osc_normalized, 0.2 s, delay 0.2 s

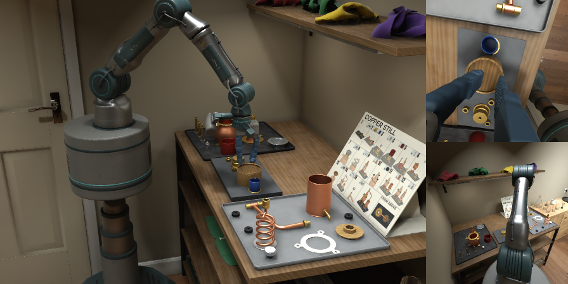R 461 -363 115, 1 1 -100, -99 17 -1, 28. Base. Camera -51 -1941 825, 23 90 -36, 97 -25 -2

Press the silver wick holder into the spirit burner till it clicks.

[-0.018, 0.297, 0.021, 0.039, 0.021, -0.231, 0.38, 0.000, 0.000, 0.000]
